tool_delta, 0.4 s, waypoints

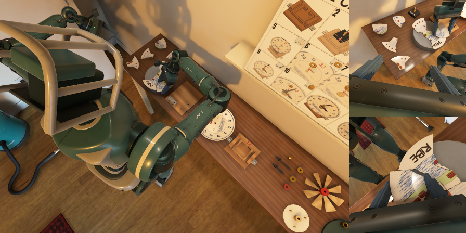R -127 853 518, -51 82 -25, -28 11 95, 73. L -366 702 701, 64 77 -3, -6 1 -100, 110. Base. Camera 906, -6 93 37, 100 6 0

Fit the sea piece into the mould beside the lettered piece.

R498500503501500500511 L500500500 B500500500
